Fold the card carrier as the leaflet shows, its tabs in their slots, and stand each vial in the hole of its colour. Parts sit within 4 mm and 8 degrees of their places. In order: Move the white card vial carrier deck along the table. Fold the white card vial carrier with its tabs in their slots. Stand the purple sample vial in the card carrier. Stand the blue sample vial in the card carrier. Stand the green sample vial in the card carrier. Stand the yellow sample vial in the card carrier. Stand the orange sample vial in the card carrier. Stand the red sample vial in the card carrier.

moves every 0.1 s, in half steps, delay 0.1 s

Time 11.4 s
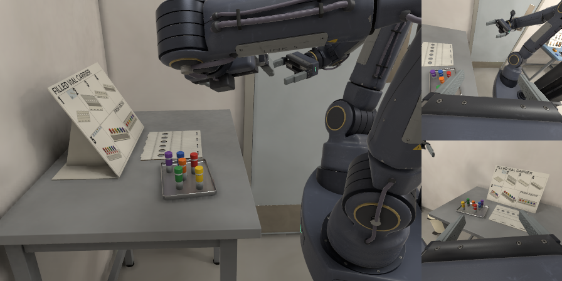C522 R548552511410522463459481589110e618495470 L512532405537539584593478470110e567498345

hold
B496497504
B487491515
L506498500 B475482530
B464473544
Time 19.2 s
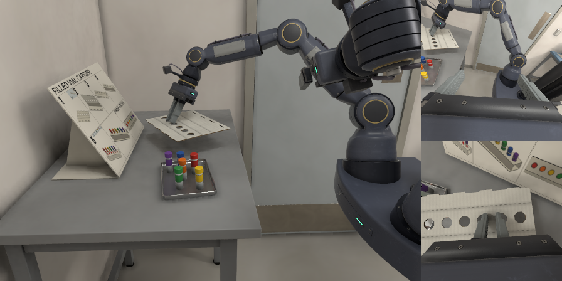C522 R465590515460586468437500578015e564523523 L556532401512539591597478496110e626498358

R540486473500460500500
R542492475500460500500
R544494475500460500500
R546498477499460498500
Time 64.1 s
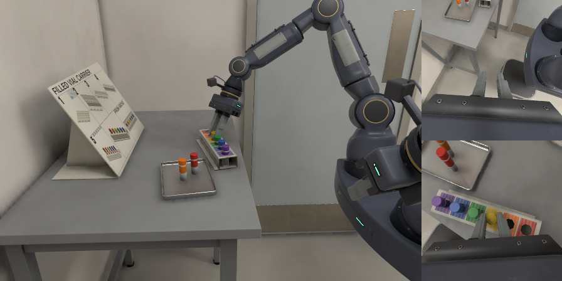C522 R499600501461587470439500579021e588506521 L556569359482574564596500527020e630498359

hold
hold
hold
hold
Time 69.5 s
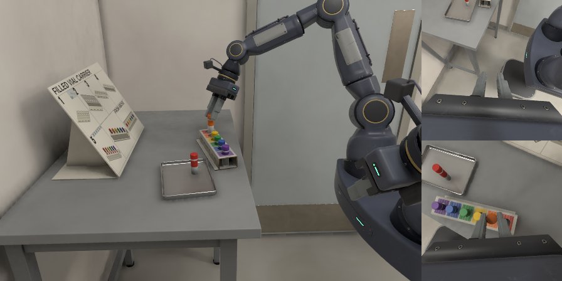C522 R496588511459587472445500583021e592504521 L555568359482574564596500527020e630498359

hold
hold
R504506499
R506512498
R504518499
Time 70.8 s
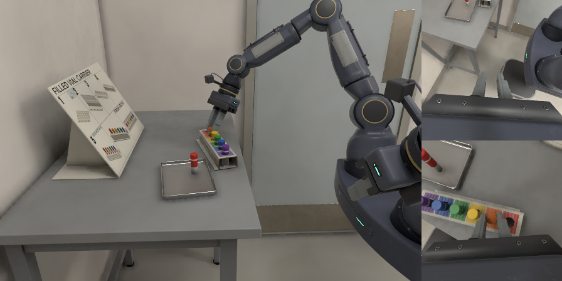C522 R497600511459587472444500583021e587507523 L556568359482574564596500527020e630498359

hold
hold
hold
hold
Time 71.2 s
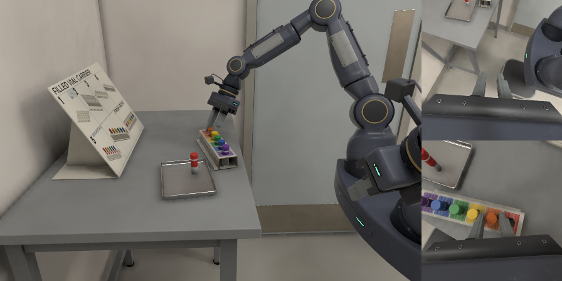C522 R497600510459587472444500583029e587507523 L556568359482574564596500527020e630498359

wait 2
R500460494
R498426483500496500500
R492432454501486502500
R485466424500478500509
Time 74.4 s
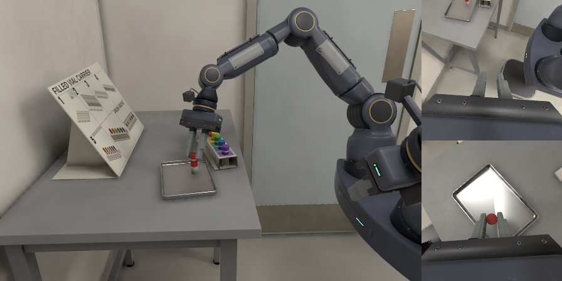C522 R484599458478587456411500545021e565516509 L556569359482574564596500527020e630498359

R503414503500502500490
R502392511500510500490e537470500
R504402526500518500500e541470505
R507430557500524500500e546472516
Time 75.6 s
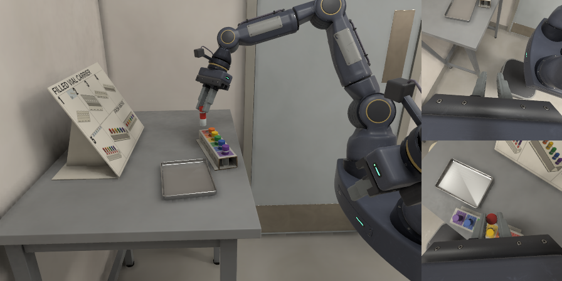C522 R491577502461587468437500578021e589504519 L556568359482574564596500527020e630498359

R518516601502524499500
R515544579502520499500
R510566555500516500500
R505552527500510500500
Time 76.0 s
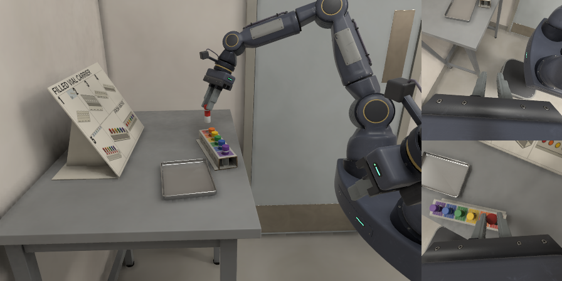C522 R493585519458587474449500586021e590505522 L556568359482574564596500527020e630498359

hold
hold
hold
R503504497
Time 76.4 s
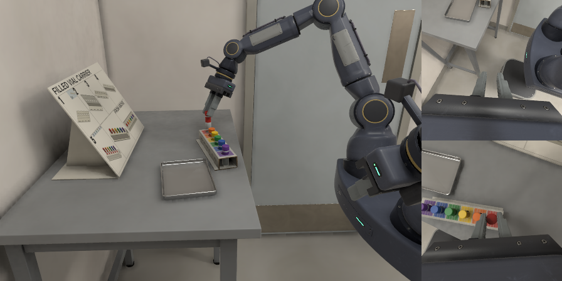C522 R494588520457587475450500587021e590506522 L556568359482574564596500527020e630498359

R505512496
R506518498
R503522500
R503530500
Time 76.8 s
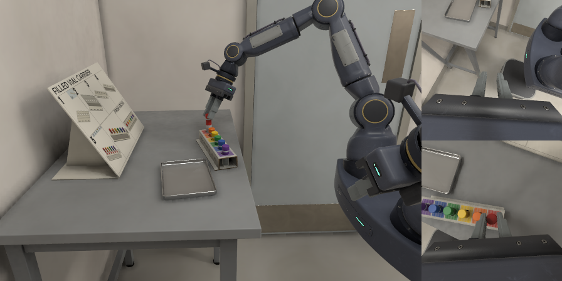C522 R494591520457587475450500587021e589506523 L556568359482574564596500527020e630498359

R502536499
R502534499
R502528499
R503516500
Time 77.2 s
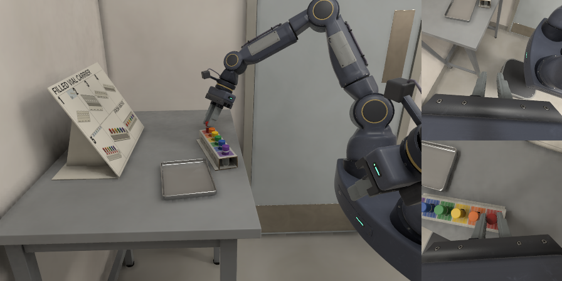C522 R494599519458587475450500587021e586508524 L555569359482574564596500527020e630498359

R501508502501500502514
R501502502500500500508
R503500500500500500500
hold
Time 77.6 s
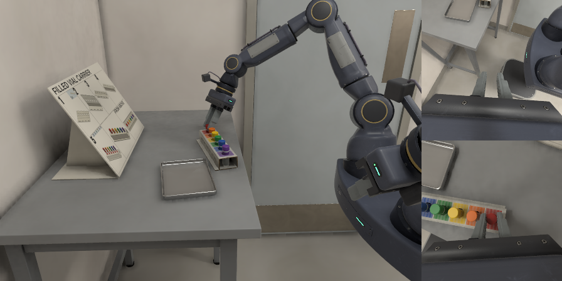C522 R494600520457587475450500587030e585508524 L555568359482574564596500527020e630498359

hold
hold
hold
hold
R503456500e520492499
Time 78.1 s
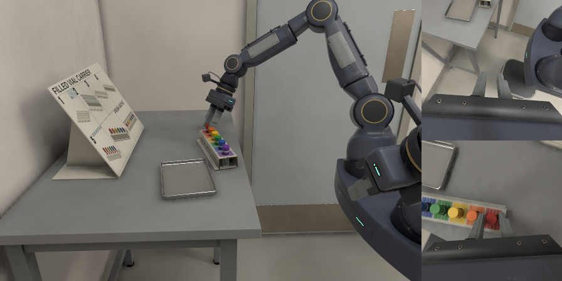C522 R494599520457587476450500587029e586508524 L555569359482574564596500527020e630498359

R507412499
R525392495
R546406487500500500531
R565420481
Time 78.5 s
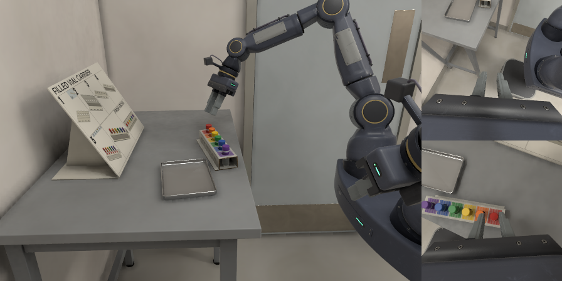C522 R500579518457587476451500587029e597503521 L556568359482574564596500527020e630498359

R581436478
R590442476
R584448478
R555466484
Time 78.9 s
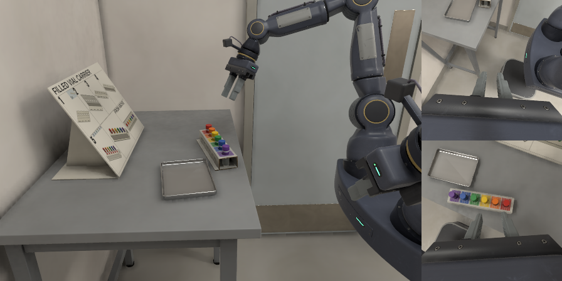C522 R517567513456587476451499587059e616498518 L556568359482574564596500527020e630498359

R522488495
hold
hold
hold
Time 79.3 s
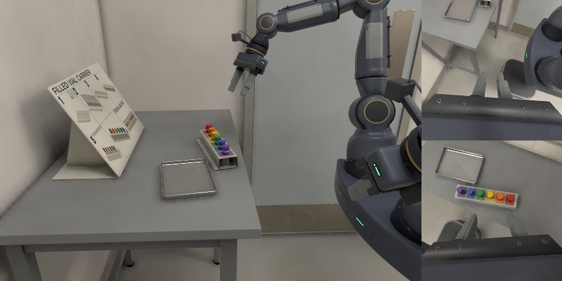C522 R518567513457587476450500587060e619498517 L555569359482574564596500527020e630498359

hold
hold
hold
hold
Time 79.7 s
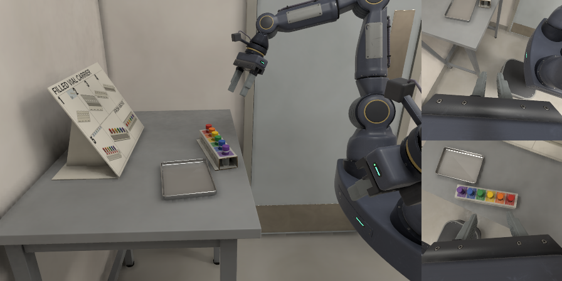C522 R518567513457587476450500587060e619498517 L556568359482574564596500527020e630498359

hold
hold
hold
hold
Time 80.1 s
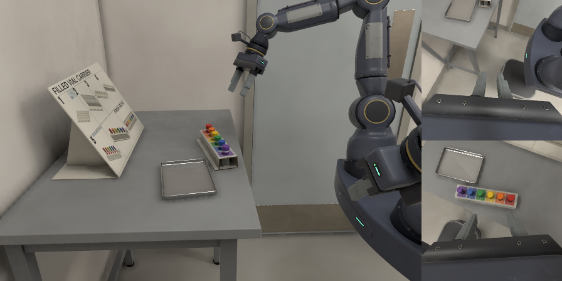C522 R518567513457587476450500587060e619498517 L556568359482574564596500527020e630498359

done
